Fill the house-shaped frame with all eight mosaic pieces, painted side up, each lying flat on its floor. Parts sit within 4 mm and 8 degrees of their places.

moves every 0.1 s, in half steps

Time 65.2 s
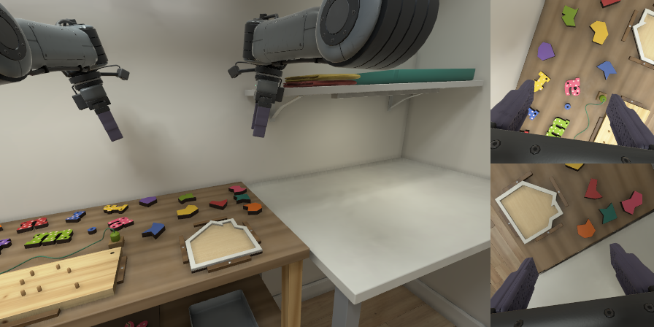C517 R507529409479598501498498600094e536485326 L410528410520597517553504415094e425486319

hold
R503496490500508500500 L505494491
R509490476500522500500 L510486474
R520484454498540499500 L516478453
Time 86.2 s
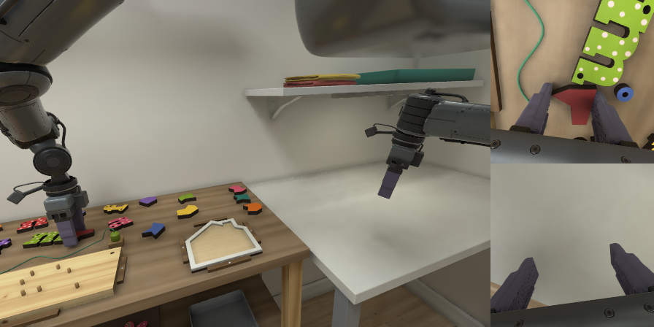C517 R595571403483598511557500583094e628523318 L383591386500600500470500595052e420490331

L500486500
L502470499
L517460499500496500500
L538460499500490500500e485478466
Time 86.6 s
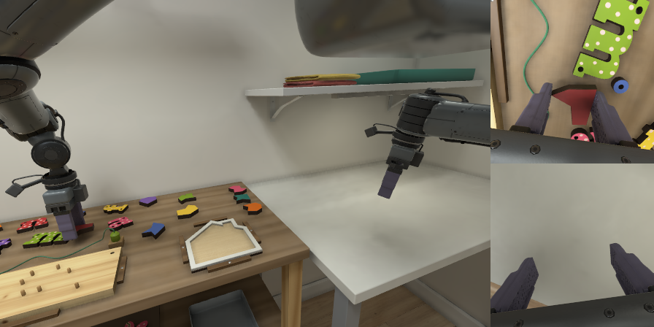C517 R595571403483598511556500583094e628523318 L385586386499600500469499595052e419487328

L563462500500486500500
L579466500501482498500
L585472500501480498500
L585478500499480498500
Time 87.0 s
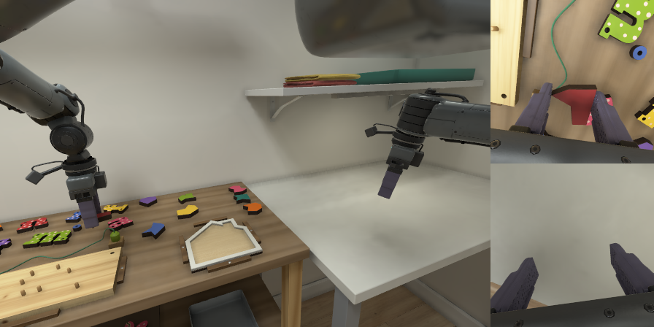C517 R595571403483598511556500583094e629523318 L401578386499600501457499590052e417484319

L587484500499478498500
L587488502500478500500e498496491
L585492502500480500500e498494499
L585496500501480498500e498496506
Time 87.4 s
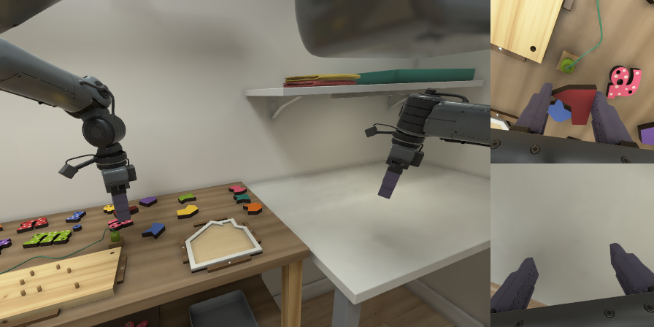C517 R595571403483598511556500583094e629523318 L420575386499600500443499582052e416483317

L585498500501478498500e501502511
L587502500500478500500e501504517
L587504502500478500500e503506526
L585506502501480498500e504506530
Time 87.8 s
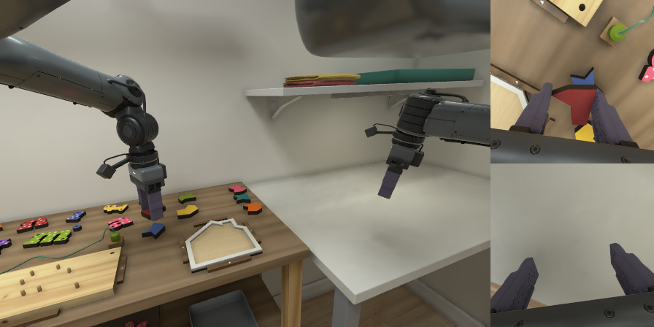C517 R595572403483598511556500583094e628523318 L440575386499600501430499571052e417484320

L585510500501480498500e504508535
L585514500500478500500e509514542
L587516500500478500500e511516547
L585516502501480498500e515514550
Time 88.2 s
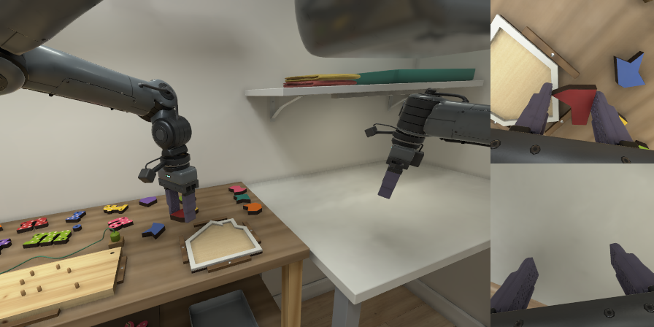C517 R595571403483598511556500583094e629523318 L459578386499600501419499559052e418486329

L575518501501482498500e517516549
L562518501498486499500e519524541
L544516500500490500500e517520528
L527514500500492500500e511516514
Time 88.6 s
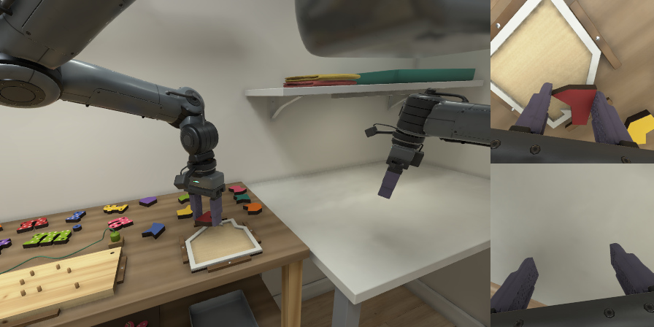C517 R595571403483598511556500583094e629523318 L473582386500600500413499549052e422490338

L510514501
L502514501
L500508500
hold
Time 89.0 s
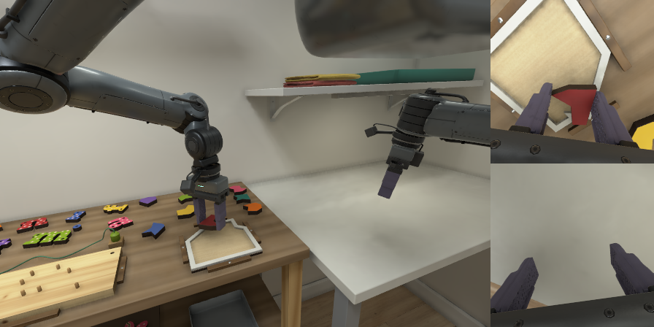C517 R595571403483598511556500583094e629524318 L475584386500600500412499548052e423492339

hold
L500504500
L502508501500498500500
L502510501
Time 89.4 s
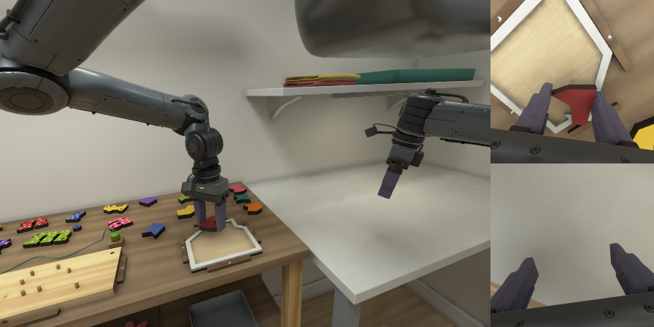C517 R595571403483598511557500583094e629524318 L475586386500600500412500547052e424493339

L500512500
L500514500
L500516500
L499512504
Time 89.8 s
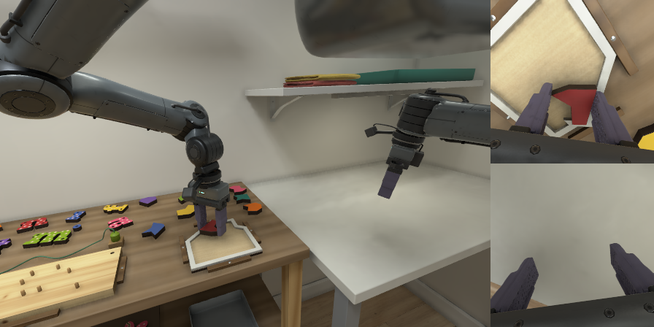C517 R595571403483598511557500583094e629524318 L475589386500600500412500547052e424494339

L498506506
L499504504
hold
hold
hold
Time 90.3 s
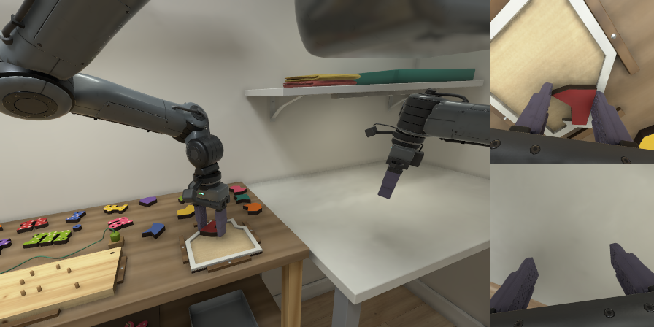C517 R595571403483598511556500583094e629524318 L475590387500600500412499547052e425495339

L500500500500500500510
L500500500500500500507
hold
hold
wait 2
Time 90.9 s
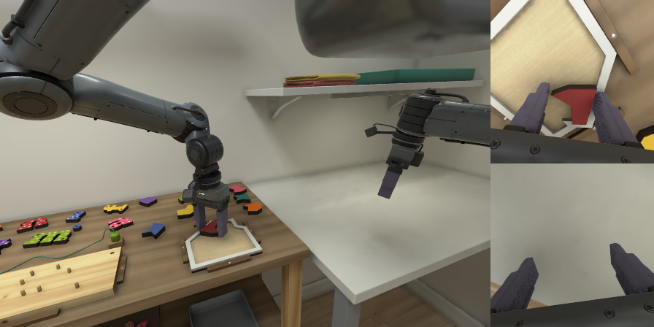C517 R595571403483598511556500583094e629524318 L475590387500600500412499547059e425495339

L500492500
L500476500
L489466501500508500500
L470466504498520501500e485470502
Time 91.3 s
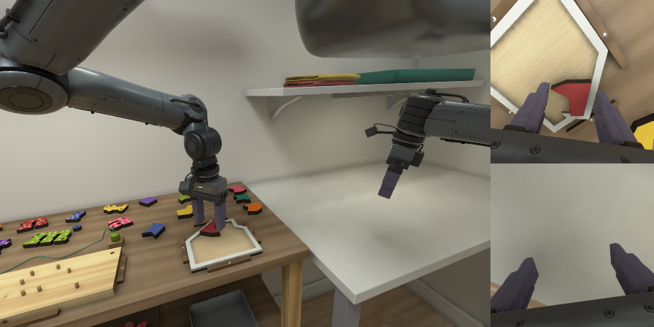C517 R595571403483598511556500583094e629524318 L473584387500600500414499551059e423493338

L446470507493534504472e481458507
L424472511492548506500e478446510
L411476512491558508500e480450505
L407480512491560510500e484462497
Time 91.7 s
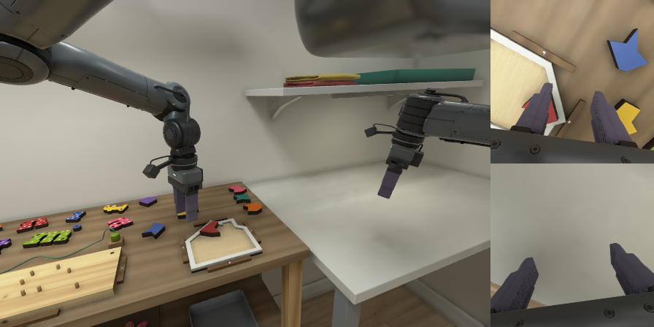C517 R595571403483598511556500583094e628523318 L456578389494600496440500580044e419482340

L409484513493560510500
L411486514495560511500
L413490514497560512500
L413492514499560512500
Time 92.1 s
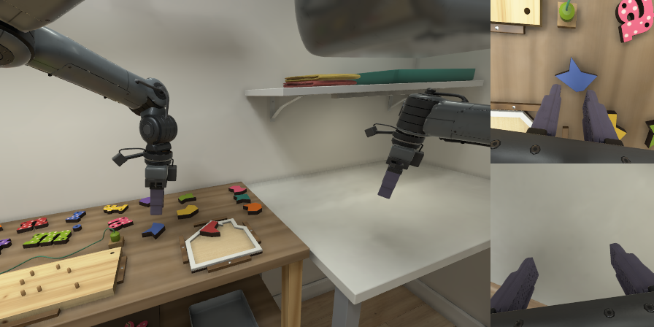C517 R595571403483598511557500582094e628523318 L436576393483599497481500598031e416476337

L413494514499560512500
L414496515499560512500
L415498513500560513500
L415500513503560511500
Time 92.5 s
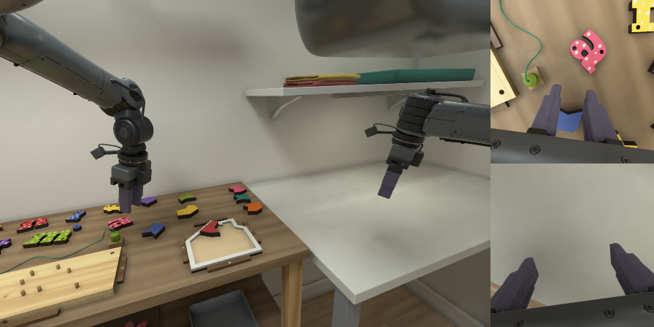C517 R595571403483598511557500583094e628523318 L416575396475597507527500596031e414472331

L417502513505560512500
L417502513507560510500
L419504514507560510500
L419506512507562510500
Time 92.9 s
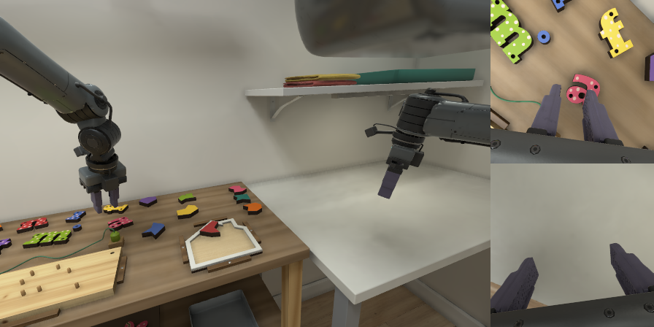C517 R595571403483598511557500583094e628523318 L398576399474594523567500574031e412469322

L420508510510562507500
L420510510511560505500
L426512510511556505500
L437512509509550505500
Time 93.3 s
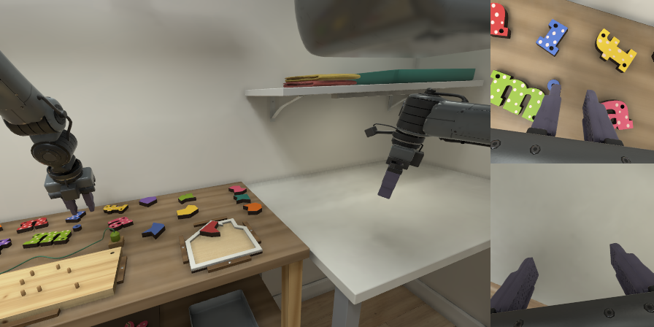C517 R595571403483598511557500583094e628523318 L380578401484591539592500538031e412469318

L452510507507538504500
L469510506506524502500
L485512502504514501500
L496514499
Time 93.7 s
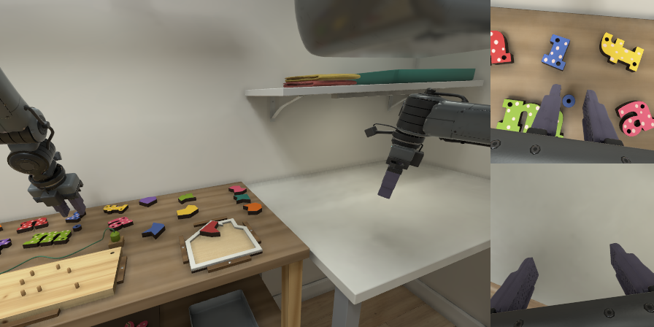C517 R595571403483598511556500583094e628523318 L374581402490589544598500522031e413471321

L500512500
hold
hold
hold
L499516498
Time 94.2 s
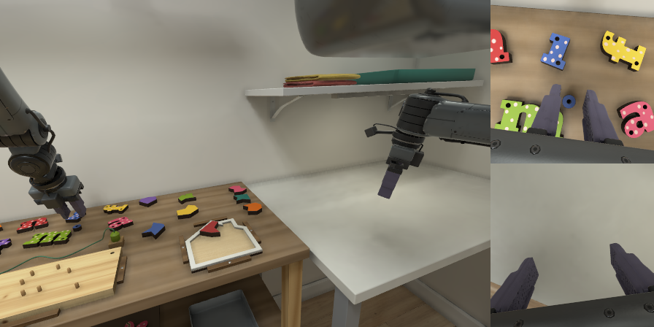C517 R595571403483598511556500583094e628523318 L374582402490589544598500522031e413472321

L499532498
L501536498
L500530500
L501520498
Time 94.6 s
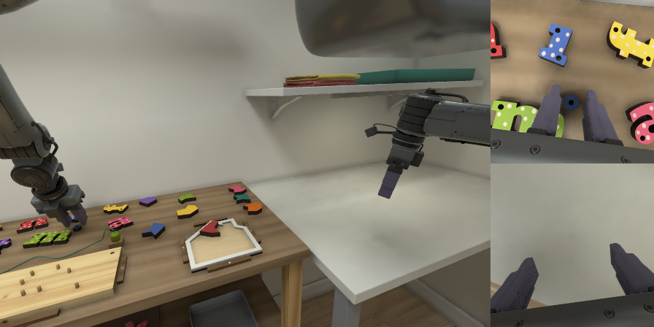C517 R595571403483598511556500583094e628523318 L374589402490589544597500522031e414476324

L500510500
L498504499
L500502500
L502500501498500499469
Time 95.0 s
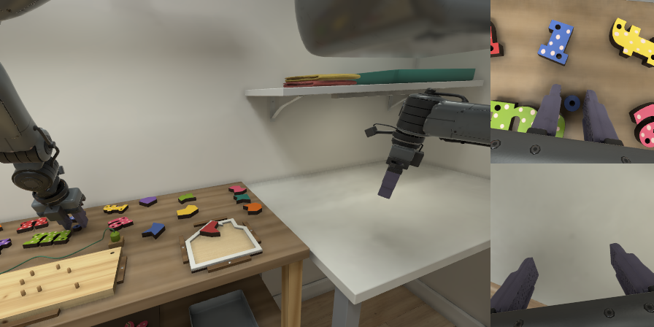C517 R595571403483598511556500583094e628523318 L374590402490589544597500522031e415477325

hold
hold
hold
hold
